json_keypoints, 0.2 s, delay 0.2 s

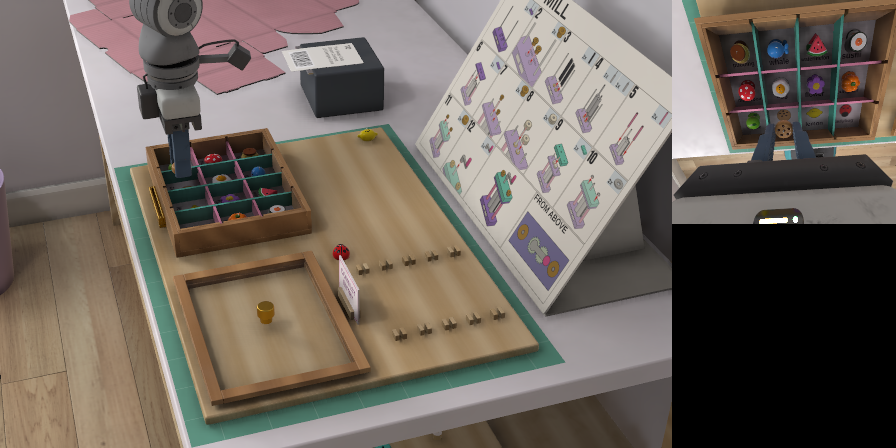R 479 164 67, -1 0 -100, -3 -100 0, 25. Base. Camera 281 -1076 795, 26 79 -56, 95 -32 -1
{"arm": {"points": [480.7, 163.6, 186.5, 479.9, 186.0, 66.5, 478.8, 141.4, 66.5]}, "base": [0.0, 0.0, 0.000]}

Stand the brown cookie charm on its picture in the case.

{"arm": {"points": [480.9, 163.7, 183.5, 480.1, 184.0, 63.5, 479.1, 143.6, 63.5]}, "base": [-0.1, 0.0, 0.000]}
